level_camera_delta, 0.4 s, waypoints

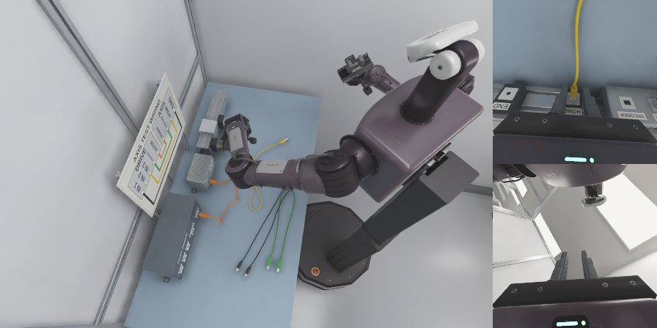R 320 753 733, -28 -83 -48, 86 -44 27, 24. L -161 1246 711, -47 88 10, -21 0 -98, 27. Base. Camera 2149, -4 90 44, 100 4 0

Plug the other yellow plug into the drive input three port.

R500500500500500500500 L538453500500515501500 B500500500
